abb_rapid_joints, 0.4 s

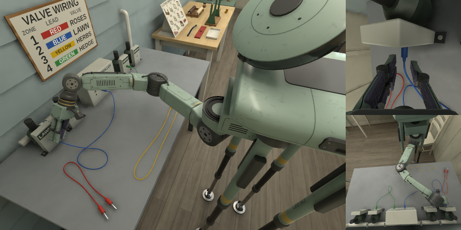R joints 34 89 -76 78 107 -72 45, 859 183 81, 14 60 -79, 0 -80 -61, 28. Torso joints 591. Base. Camera 257 482 726, 20 -66 -72, -95 -32 3
MoveAbsJ [34.4,88.9,-75.6,77.7,107.1,-72.1,44.7], vmax, fine, tool0;
g_MoveTo 27.9;
Set_torso [591.4];
Set_base [0.0,0.0,0.0];

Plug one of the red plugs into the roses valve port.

MoveAbsJ [40.2,99.5,-79.2,102.4,92.5,-68.3,46.5], vmax, fine, tool0;
